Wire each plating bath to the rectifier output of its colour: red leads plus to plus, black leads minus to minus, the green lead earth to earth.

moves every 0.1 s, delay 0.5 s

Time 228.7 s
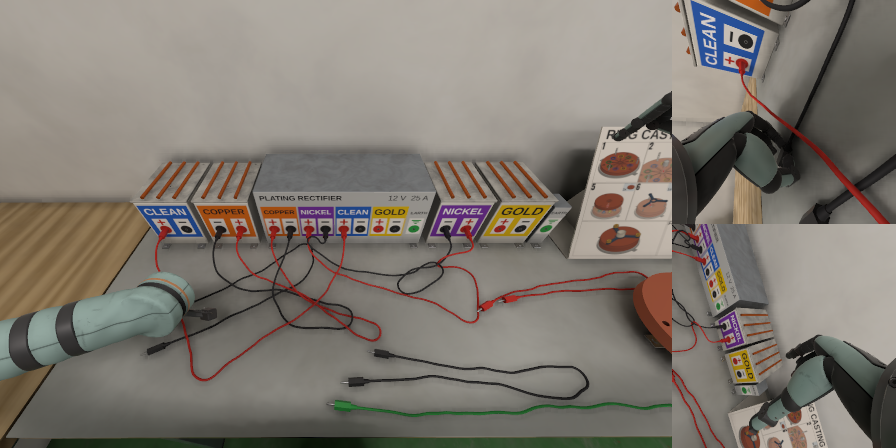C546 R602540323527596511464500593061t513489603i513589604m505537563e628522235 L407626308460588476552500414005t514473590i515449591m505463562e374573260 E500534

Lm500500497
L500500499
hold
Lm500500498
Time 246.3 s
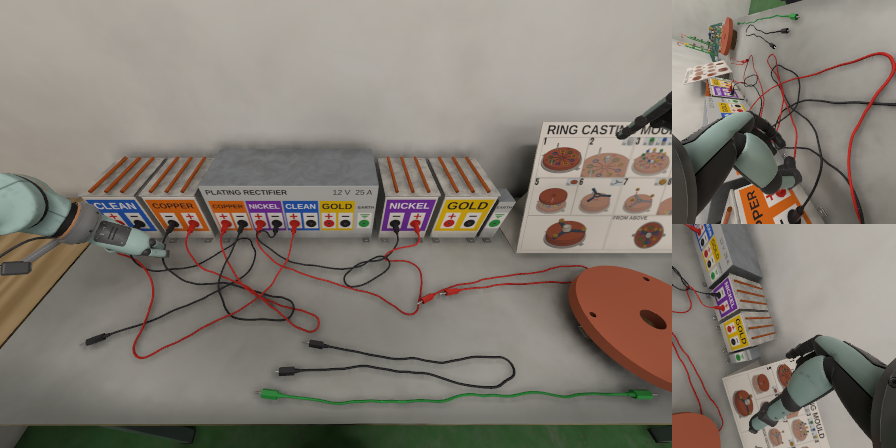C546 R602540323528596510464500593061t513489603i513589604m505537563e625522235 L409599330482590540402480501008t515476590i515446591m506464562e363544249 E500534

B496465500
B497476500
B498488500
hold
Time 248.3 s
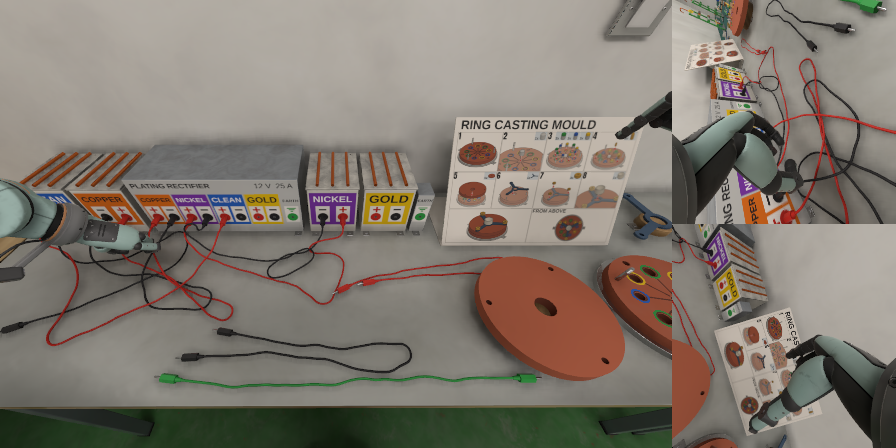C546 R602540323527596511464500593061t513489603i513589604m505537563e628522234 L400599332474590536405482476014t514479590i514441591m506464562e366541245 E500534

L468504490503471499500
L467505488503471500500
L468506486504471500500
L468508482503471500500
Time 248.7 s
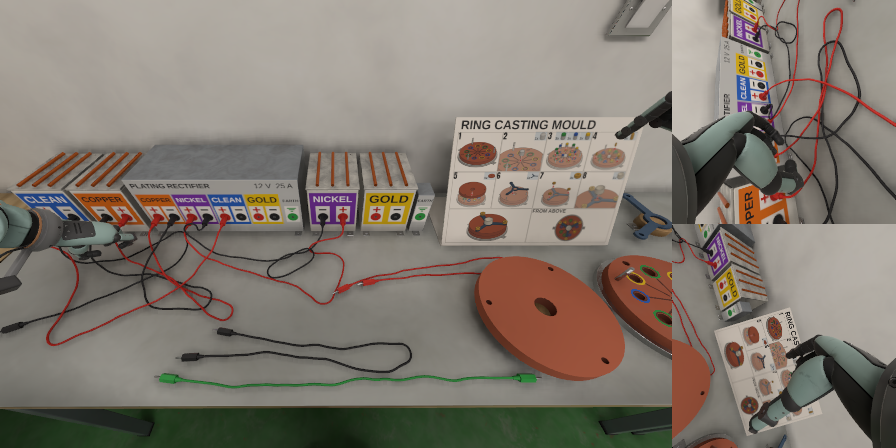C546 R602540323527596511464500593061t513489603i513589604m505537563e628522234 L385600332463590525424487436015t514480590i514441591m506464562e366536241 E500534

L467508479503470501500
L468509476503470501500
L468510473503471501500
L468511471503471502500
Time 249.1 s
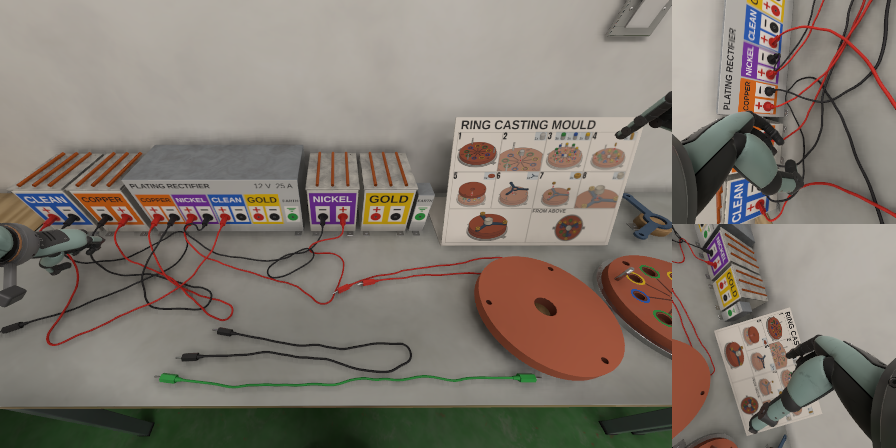C546 R602540323527596511464500593061t513489603i513589604m505537563e628522234 L369604327456589509465492407015t514480590i514441591m506464562e367530237 E500534

L470512470503473502500
L476509475502478502500
L484505483501485502500
L492502491500492501500
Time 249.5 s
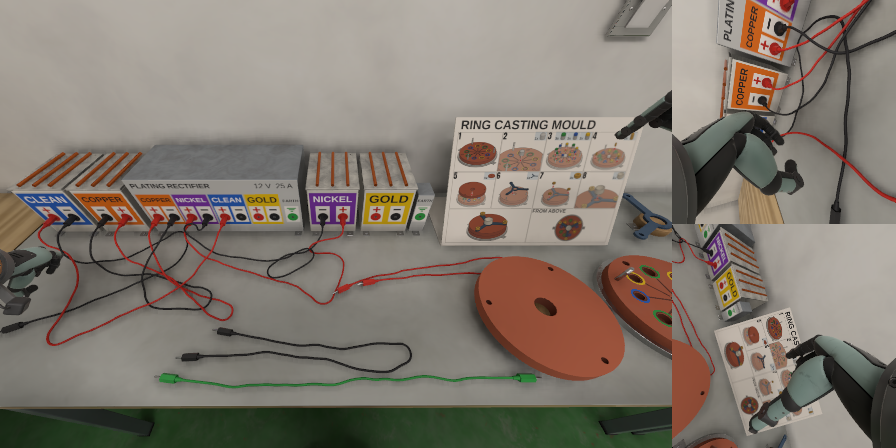C546 R602540323527596511464500593061t513489603i513589604m505537563e628522234 L356608318455589494503495400015t514480590i514441591m506464562e368527235 E500534

hold
hold
hold
L499508497
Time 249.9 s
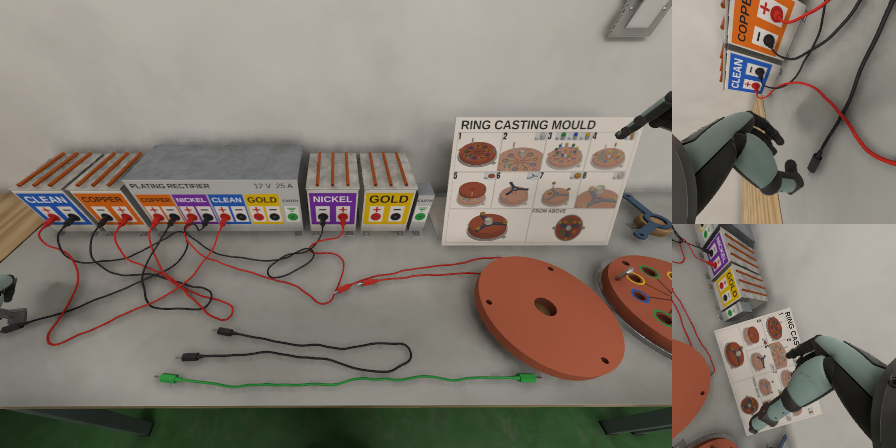C546 R602540323527596511464500593061t513489603i513589604m505537563e628522235 L344613306457588482539500408015t514480590i514441591m506464562e368527234 E500534

L498516496
L498517496
L498515497501499500500
L499512498
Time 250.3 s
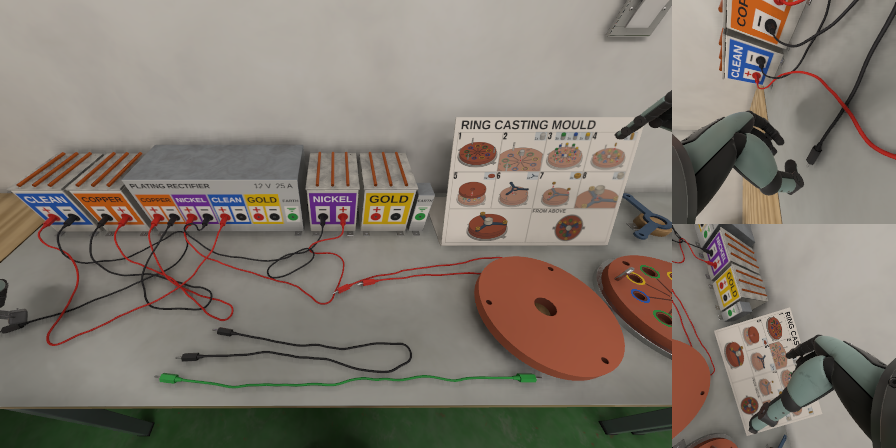C546 R602540323527596511464500593061t513489603i513589604m505537563e628522235 L343613305458588480543500410015t514480590i514441591m506464562e368527234 E500534

L500510498500500500500
L500509498
L500508499
hold
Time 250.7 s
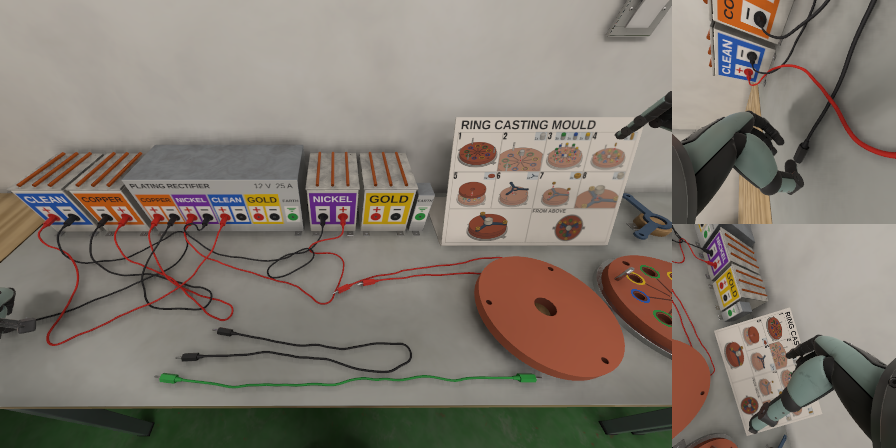C546 R602540323527596511464500593061t513489603i513589604m505537563e628522235 L342620304458588480543500410015t514480590i514441591m506464562e367531235 E500534

L501501499
hold
Li500501501
Lt501498501i500502501
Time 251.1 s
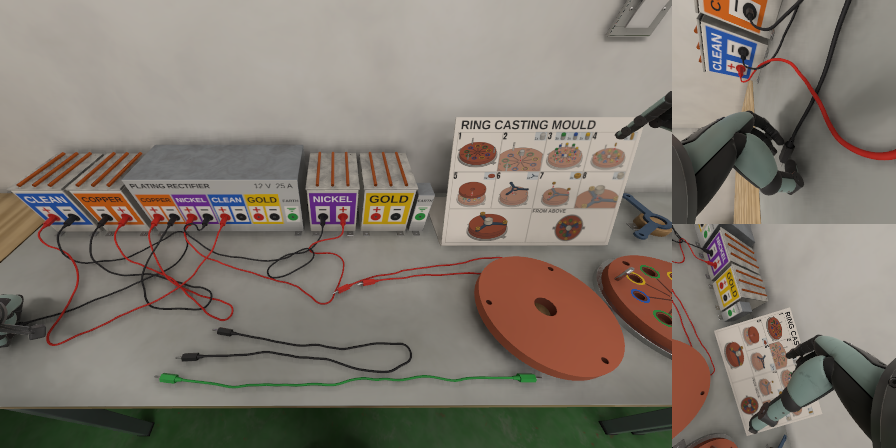C546 R602540323527596511464500593061t513489603i513589604m505537563e628522235 L341625304458588479544500410015t514480590i514441591m506464562e366536236 E500534

L501501500t501495501i501504501
L501501501i501505500
Lt501497500i501505500
Lt501498500i501505500
Li500504501
Lt501498500i500504501
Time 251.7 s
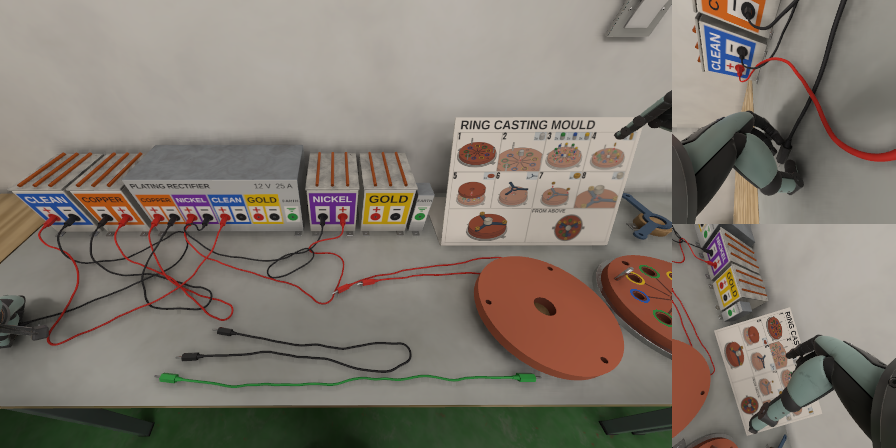C546 R602540323527596511464500593061t513489603i513589604m505537563e628522235 L341626304458588480544500410014t514479590i514441591m506464562e365537236 E500534

Lt501498500i501504501
Lt501497500i501505500
hold
Lt500499499i500502499
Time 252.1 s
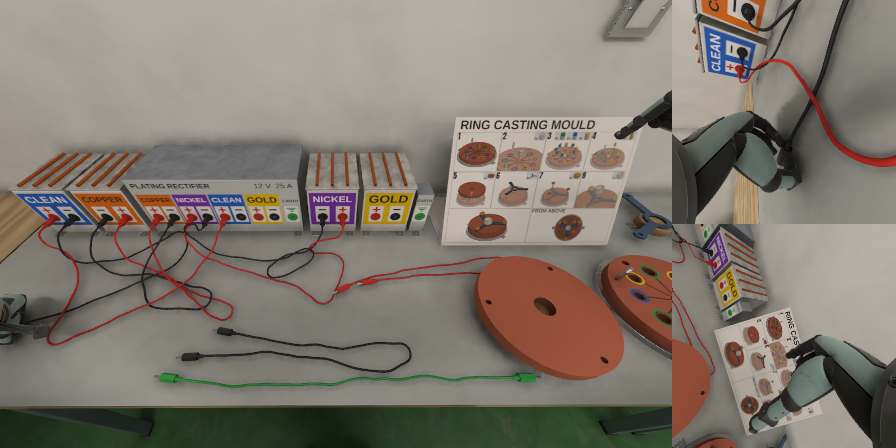C546 R602540323527596511464500593061t513489603i513589604m505537563e628522235 L341626304458588480544500410008t514475590i515446591m506464562e365537236 E500534

Lt501493496i501507496m500500498
Lt501488493i502512493m500500497
Lt502487493i503513493
Lt502487494m500500497
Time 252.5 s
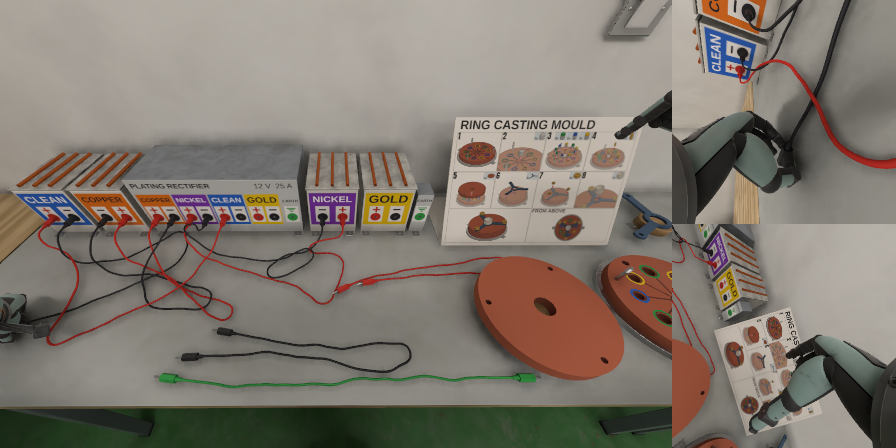C546 R602540323527596511464500593061t513489603i513589604m505537563e628522235 L341625305458588480544500410004t514473591i515449592m506464562e365537236 E500534

L501498499t502484492i503515492m500500497
L501488499t503478486i505521485
L503476500500502500500m500500497
L511471503499507500500t502481489i504519487
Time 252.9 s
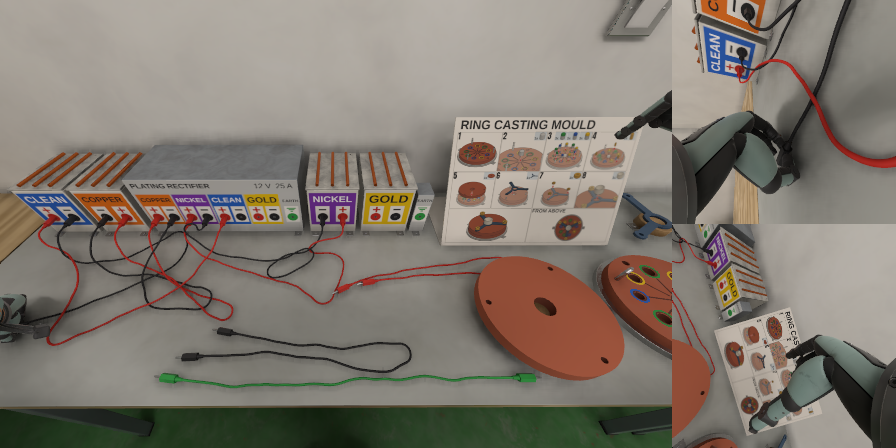C546 R602540323527596511464500593061t513489603i513589604m505537563e628522235 L341626304458588480544500410002t514472589i515451590m506464561e365537236 E500534

L522472507499512499500t502486493i503515491m500500497
L535478512498520499500t502488494i503513492
L545486516497526499500m500500498
L548490518497528499500t502485492i504516490m500499499
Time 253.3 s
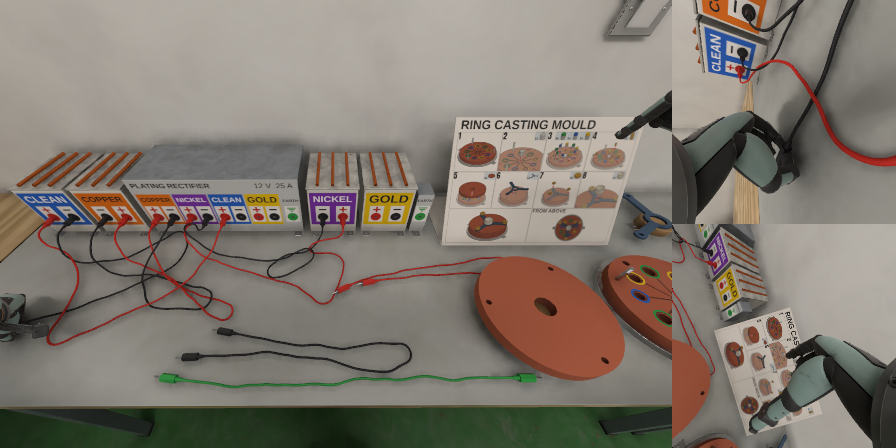C546 R602540323528596511464500593061t513489603i513589604m505537563e628522235 L342624304458588480543500410000t515471589i515452591m506464557e366535236 E500534

L549491519497529499500t502483490i504518488m500499499
L550492519497530499500t503480487i505520485m500499499
L550494518497530499500t503478485i505522483
L550496518497530499500t503475482i506524480
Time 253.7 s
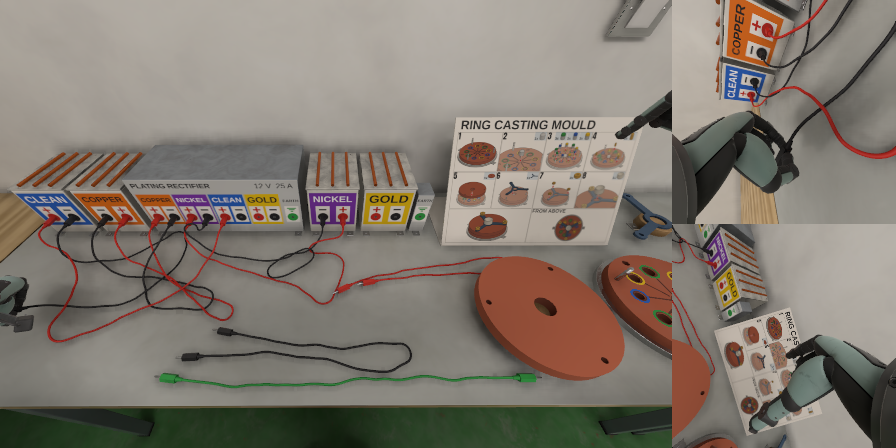C546 R602540323528596511464500593061t513489603i513589604m505537563e628522235 L351613308455588486525498403000t515470589i515451591m506464554e368526234 E500534

L549496519498530500500
L549497519498530501500t503478485i505522483
L550498518497529501500t502481488i504519486m500499499e499528523
L550499518497529501500t502485492i504516490e502529527
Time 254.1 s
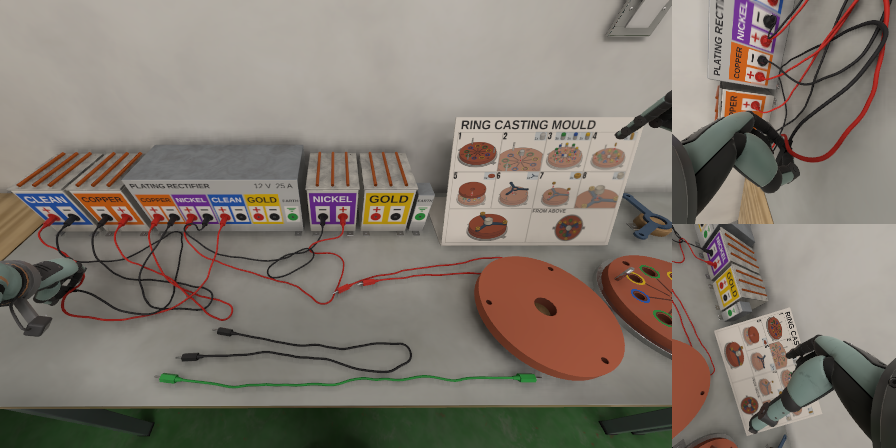C546 R602540323528596511464500593061t513489603i513589604m505537563e628522235 L376609318453588504476492403001t515470589i515452591m506463553e367529236 E500534

L549499519498530501500t502482489i504518487
L549501518498530501500t503479487i505521485
L549504518499529502500t503477485i505522483m500500501
L547504518499528503500t504475483i506524480
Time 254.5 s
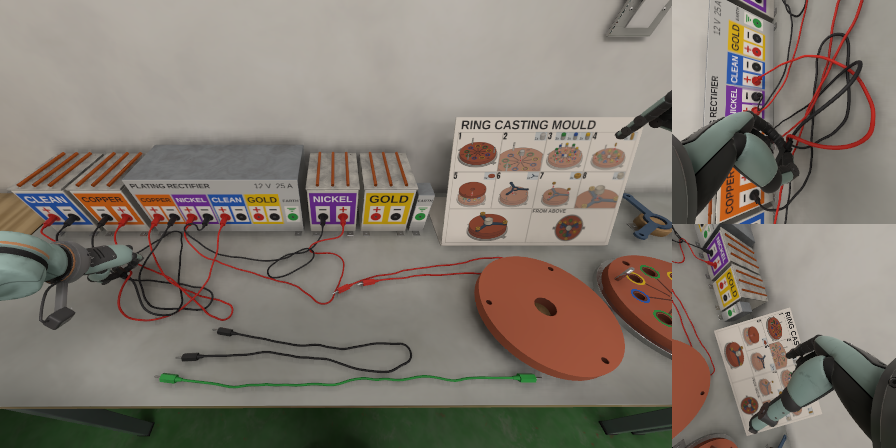C546 R602540323528596511464500593061t513489603i513589604m505537563e628522235 L395608326457588519440488421000t515470590i515452592m506463552e366538241 E500534

L545504517499527502500t504474481i506525478
L536503513500522502500
L524501508500515501500
L512500503500507500500
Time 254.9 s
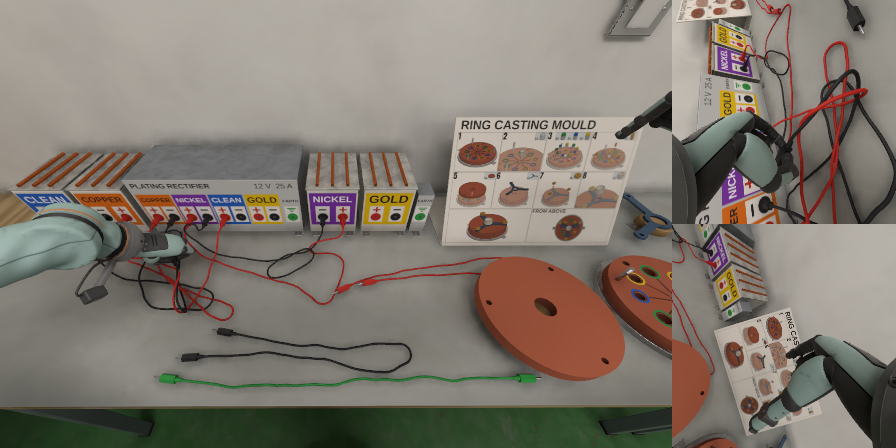C546 R602540323528596511464500593061t513489603i513589604m505537563e628522234 L417609335468589533412484456001t515470590i515452592m506462551e368551254 E500534

hold
Lt508477484i505523480
Lt509480488i505520484m500500499
Lt509484491i504517488m500500498
